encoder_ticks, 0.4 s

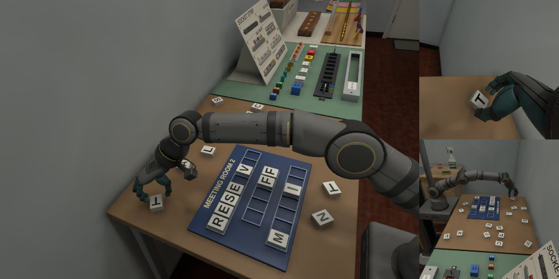R joints 7 56 24 44 -1 50 -34, 681 101 44, 0 -1 -100, 81 59 -1, 43, tips 13 12 104, 18 67 105, 3 67 105. Torso joints 380. Base. Camera 360 379 556, 37 -67 -65, -90 -43 -6
2127,2685,2326,2554,2041,2622,1661,43,13,12,104,18,67,105,3,67,105,380,0,0,2048

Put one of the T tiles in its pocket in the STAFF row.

2114,2729,2332,2479,2039,2655,1638,43,13,12,104,18,68,105,3,66,105,380,0,0,2048
